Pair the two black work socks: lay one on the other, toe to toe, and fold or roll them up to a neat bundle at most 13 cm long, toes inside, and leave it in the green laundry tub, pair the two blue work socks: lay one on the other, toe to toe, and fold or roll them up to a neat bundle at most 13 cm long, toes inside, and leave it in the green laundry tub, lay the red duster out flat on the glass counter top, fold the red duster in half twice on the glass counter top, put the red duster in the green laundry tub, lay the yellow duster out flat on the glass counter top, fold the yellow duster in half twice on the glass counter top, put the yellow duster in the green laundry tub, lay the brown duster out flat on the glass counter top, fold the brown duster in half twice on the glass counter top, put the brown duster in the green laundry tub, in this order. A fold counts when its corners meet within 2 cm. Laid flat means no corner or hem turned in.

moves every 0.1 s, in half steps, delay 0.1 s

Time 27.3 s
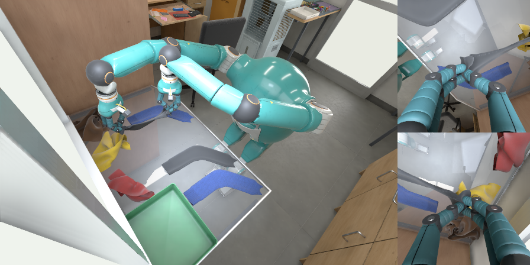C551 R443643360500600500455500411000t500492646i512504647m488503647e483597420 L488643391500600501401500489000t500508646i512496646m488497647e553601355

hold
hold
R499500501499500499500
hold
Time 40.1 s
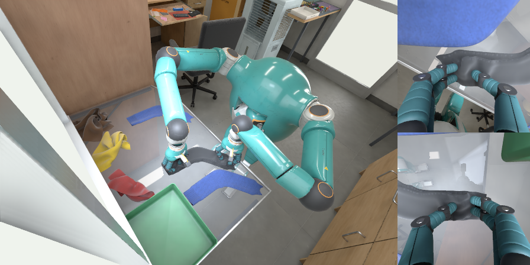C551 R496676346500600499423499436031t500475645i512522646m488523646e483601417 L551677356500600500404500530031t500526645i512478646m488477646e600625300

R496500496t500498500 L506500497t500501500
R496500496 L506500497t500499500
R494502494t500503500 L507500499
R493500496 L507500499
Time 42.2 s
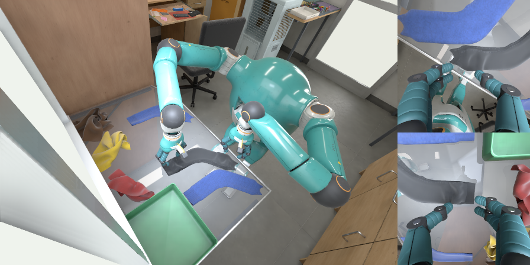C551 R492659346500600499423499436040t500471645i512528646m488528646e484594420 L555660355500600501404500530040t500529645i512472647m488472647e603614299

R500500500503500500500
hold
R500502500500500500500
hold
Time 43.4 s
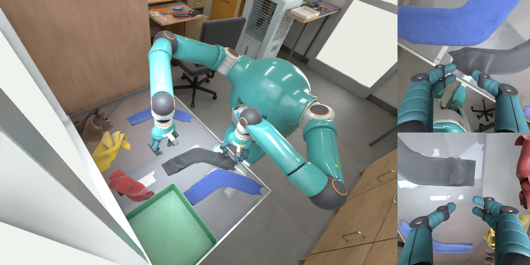C551 R483659358500600500423499436027t500479644i512523645m488522645e478593432 L555667355500600501404500530027t500522644i512478646m488478646e604618299

R444498574t500493502e482500572 L503528497
R444498574i500502501e486500571 L503528497
R442498575 L500526497
R445500572 L500520497
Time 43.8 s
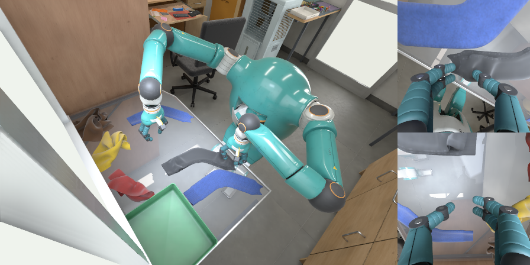C551 R471658373500600499423499436033t500474645i512524646m488525646e474593447 L555672354500600500404500530031t500525646i512477647m488477647e605621298

R448498567 L499512499
R452498562 L500510500
R456498555 L501512501
R463500548 L500512500
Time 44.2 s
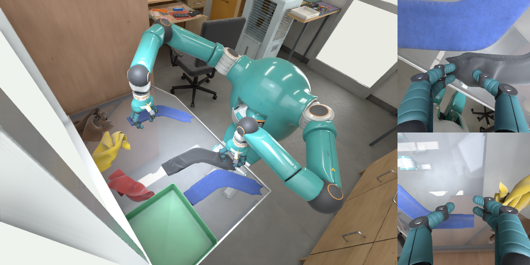C551 R459658388500600499423500436034t500474645i512525647m488525646e473595461 L555676353500600500404500530031t500525646i512477647m488477647e605623298

R472500537e503498525 L500510500
R485500521 L500506500
hold
Lt500501500
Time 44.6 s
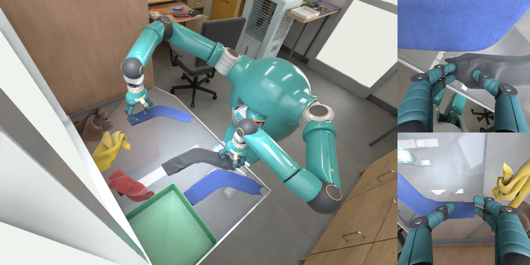C551 R453658396500600500423500436034t500474645i512525647m488525646e473595468 L555678354500600500404499530031t500524645i512477647m488477647e606624298

Lm500499500
hold
Lt500497500i500504500m500504500
L499504501t500496500i500505500
L496504501i500505500m500504500
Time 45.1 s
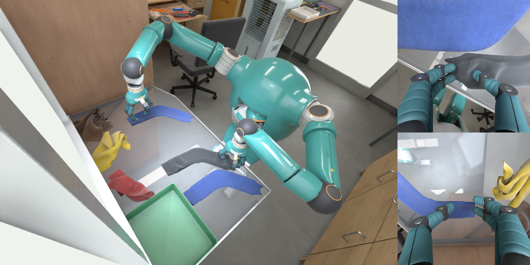C551 R453658396500600500423500436034t500474645i512525647m488525646e473595468 L555678354500600500404499530028t500523645i512478647m488478646e605625298

L496504501t500496500i500505500m500504500
L496504501t500497501i500505500m500504500
L496504501t500497501i500505500m500504500
L496504501t500497501i500505500m500504501
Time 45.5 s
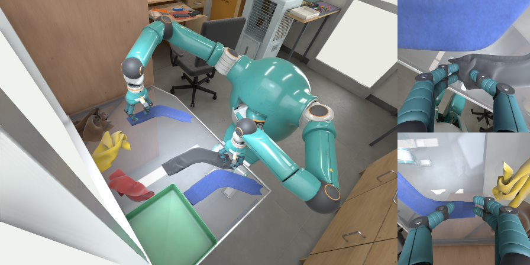C551 R453658396500600500423500436034t500474645i512525647m488525646e473595468 L554678354500600501404499530019t500519645i512483647m488482646e604625298

L496504501t500496501i500505500m500504501
L496504501t500496500i500505500m500505500
L496506501t500495500i500505500m500506500
L496506501t500495500i500506500m500505500
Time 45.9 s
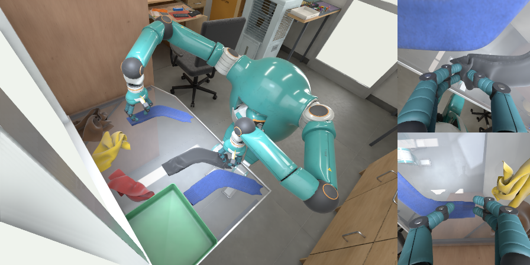C551 R453658396500600500423500436034t500474645i512525647m488525646e473595468 L553677354499600500404499530009t500514645i512489647m488487647e603625299

L496504501i500506500m500505500
L496506501t500496500i500506499m500505500
L497506500t500495500i500508499m500506500
Lt500501500i500503499m500506500
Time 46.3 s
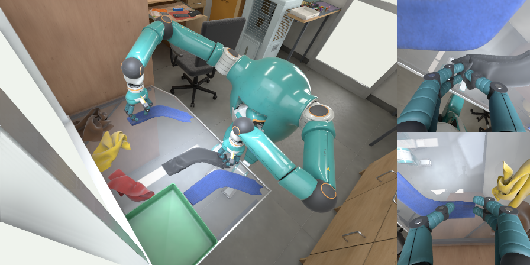C551 R453658396500600500423500436034t500474645i512525647m488525646e473595468 L552677355500600500404500530000t500510646i512492648m488492647e602625299

Lt500500499m500505499
Lt500490496i500511495m500509496
Lt500480491i500517492m500514493
Lt500474487i500522489m500519490
hold
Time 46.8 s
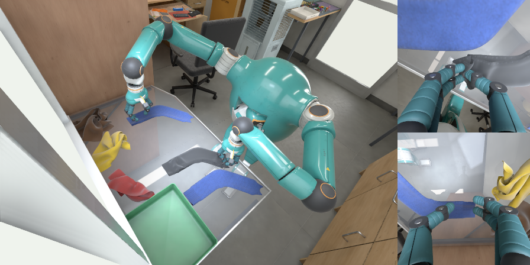C551 R453658396500600500423500436034t500474645i512525647m488525646e473595468 L551677355500600500405499530000t500509646i512495647m488495647e602625299

Lm500518490
L501504499
L499496499499498499500
L496486499499496499500
L490478499500494500500
L484472499500492500500
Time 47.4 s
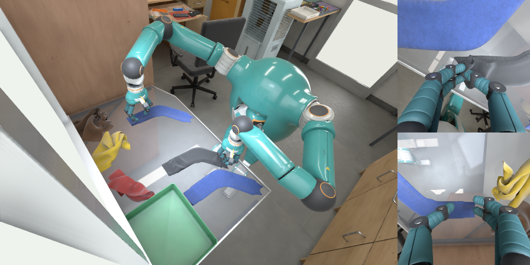C551 R453658396500600500423500436034t500474645i512525647m488525646e473595468 L551676355500600500404500528000t500509646i512495647m488495647e601624299

L482470499500490500500
L480472500500490500500
L484482499500492500500
hold
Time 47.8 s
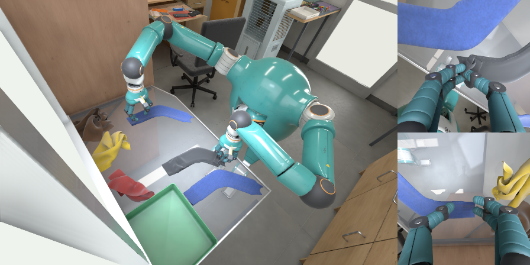C551 R453658396500600500423500436034t500474645i512525647m488525646e473595468 L547669354500600500402500521000t500509646i512495647m488495647e599621300

L500498500
hold
L500500500
hold
L493494499500496500500
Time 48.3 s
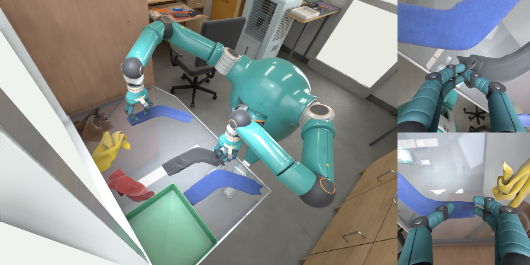C551 R453658396500600500423500436034t500474645i512525647m488525646e473595468 L547669354500600500402500520000t500509646i512495647m488495647e598620301

L482478499500490500500
L470466499500486500500
L467466499500484500500
L465470499500482500500
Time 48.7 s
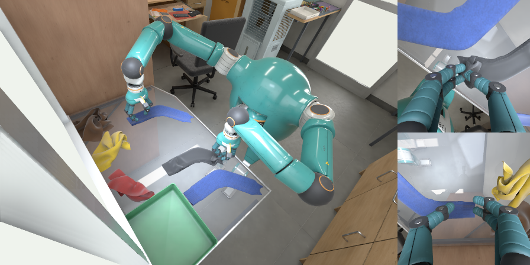C551 R453658396500600500423500436034t500474645i512525647m488525646e473595468 L543665354500600500401500514000t500509646i512495647m488495647e596618302

L462472496500480500500
L460476497500478500500
L458480497500476500500
L456488499501476496500
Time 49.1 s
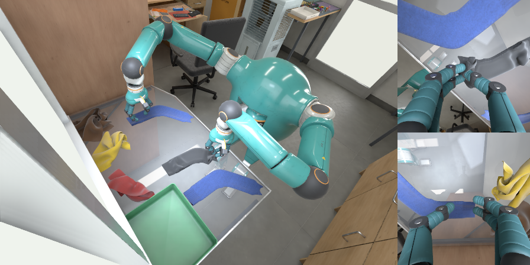C551 R453658396500600500423500436034t500474645i512525647m488525646e473595468 L535659353500600500400500499000t500508646i512495647m488495647e591614305

L455496497503478489500e468482524
L455506497503478486500e462478530
L455510497501478487500e466482528
L458518497501478487500e462500530
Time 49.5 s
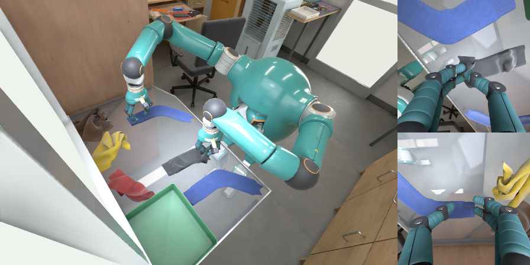C551 R453658396500600500423500436034t500474645i512525647m488525646e473595468 L524658353508600503402509480000t500508646i512495647m488495647e581610312

L459520496501478487500e465504530
L462528496501480487500e463512531
L463526497501482487500
L475524500500486492500
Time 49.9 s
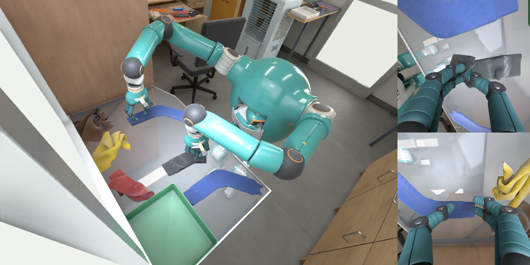C551 R453658396500600500423500436034t500474645i512525647m488525646e473595468 L516663352518598506408519465000t500508646i512495647m488495647e573612319

hold
L497502500
hold
hold
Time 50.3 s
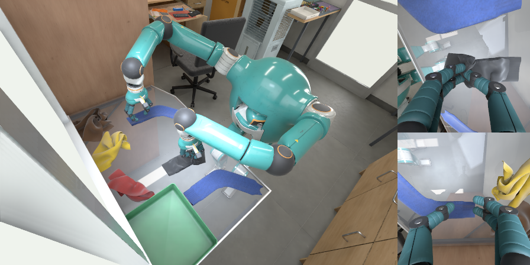C551 R453658396500600500423500436034t500474645i512525647m488525646e473595468 L514665352520598507410521461000t500508646i512495647m488495647e571613320

hold
L484510501500492494500
L469522503501484487500
L462528504504476487500
L463528503507474490500
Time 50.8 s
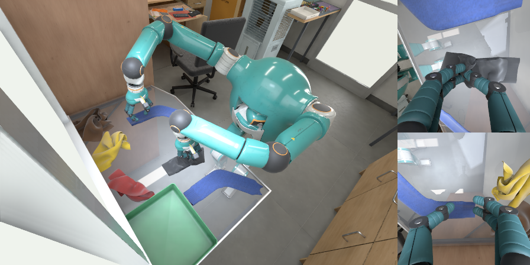C551 R453658396500600500423500436034t500474645i512525647m488525646e473595468 L511667352524597509414525456000t500508646i512495647m488495647e568615324

L472526500506482494500
L479524501
L487514501
hold
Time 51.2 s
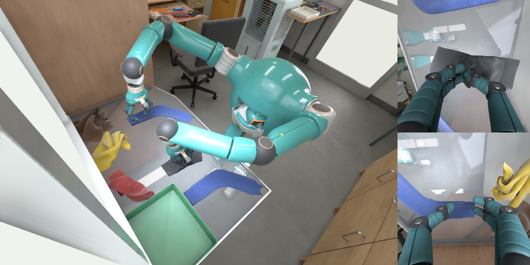C551 R453658396500600500423500436034t500474645i512525647m488525646e473595468 L504673353527595516421531447000t500508646i512495647m488495647e562619332

hold
hold
hold
hold
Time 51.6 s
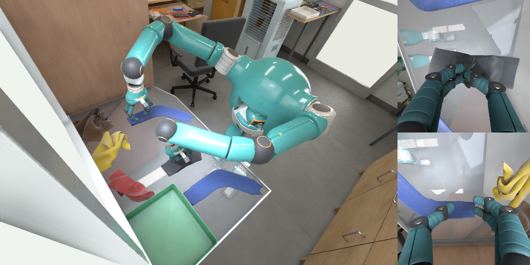C551 R453658396500600500423500436034t500474645i512525647m488525646e473595468 L504673353527595516421531447000t500508646i512495647m488495647e562619332

hold
L499500499t500477487i500520490
L494500497t500485491i500512493m500510494
L494498497t500503497i500494497m500494498
L494498497t500517500i500484499m500483500
L494500497t500520501i500480500m500479500
